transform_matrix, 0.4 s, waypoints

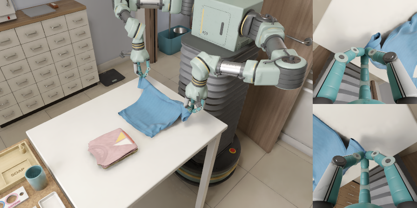R 421 -176 947, 0 10 -99, -97 -23 -2, 1, tips 0 -9 147, 8 5 148, -7 4 148. L 428 179 946, -1 -10 -99, 97 -25 2, 1, tips 0 8 147, 7 -5 148, -7 -5 148. Base. Camera 1070 662 1642, -51 -57 -65, -74 67 0
right matrix: 0.234 -0.972 -0.004 0.421 -0.967 -0.233 0.101 -0.176 -0.099 -0.020 -0.995 0.947; gripper: 0.001; thumb: 0.000 -0.009 0.147; index: 0.008 0.005 0.148; middle: -0.007 0.004 0.148
left matrix: 0.256 0.967 -0.005 0.428 0.962 -0.255 -0.102 0.179 -0.100 0.021 -0.995 0.946; gripper: 0.001; thumb: 0.000 0.008 0.147; index: 0.007 -0.005 0.148; middle: -0.007 -0.005 0.148
base: 0.000 0.000 0.000

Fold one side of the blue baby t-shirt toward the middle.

right matrix: 0.243 -0.970 0.001 0.424 -0.965 -0.242 0.100 -0.178 -0.097 -0.025 -0.995 0.949; gripper: 0.037; thumb: 0.000 0.019 0.129; index: -0.026 -0.015 0.117; middle: 0.026 -0.015 0.118
left matrix: 0.244 0.970 -0.002 0.427 0.964 -0.243 -0.106 0.177 -0.103 0.024 -0.994 0.949; gripper: 0.037; thumb: 0.000 -0.020 0.129; index: -0.025 0.015 0.119; middle: 0.027 0.016 0.118
